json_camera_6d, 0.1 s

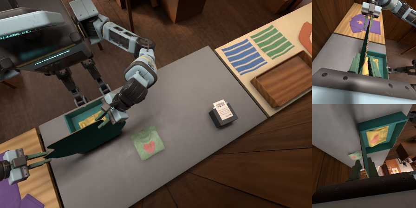R -459 223 643, 54 -4 84, -49 -83 28, 21. L -225 74 618, -72 57 39, -50 -82 29, 24. Base. Camera 956, 2 -34 -94
{"right": {"position": [-0.459, 0.223, 0.643], "rotation": [-0.685, 0.560, 0.465, -0.489, -0.827, 0.276], "gripper": 0.021}, "left": {"position": [-0.225, 0.074, 0.618], "rotation": [-0.484, -0.014, -0.875, -0.498, -0.818, 0.288], "gripper": 0.024}, "base": [0.000, 0.000, 0.000]}

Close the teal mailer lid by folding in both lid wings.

{"right": {"position": [-0.459, 0.223, 0.643], "rotation": [-0.685, 0.560, 0.466, -0.488, -0.827, 0.277], "gripper": 0.018}, "left": {"position": [-0.224, 0.073, 0.618], "rotation": [-0.484, -0.012, -0.875, -0.498, -0.818, 0.287], "gripper": 0.021}, "base": [0.000, 0.000, 0.000]}
